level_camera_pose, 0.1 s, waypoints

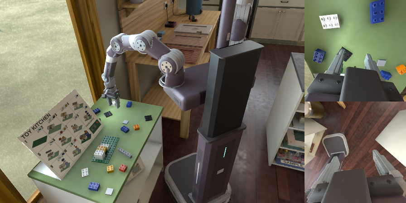R 522 640 1350, 0 100 0, 91 0 41, 94. L -305 874 1145, 1 100 -1, 87 -1 -50, 57. Base. Camera 945, -3 60 80, 100 5 0
R631660588500600500591500541094 L424719536501600499587499450057 B500500500

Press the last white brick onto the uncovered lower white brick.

R630660588 L421720542501600499590499456062
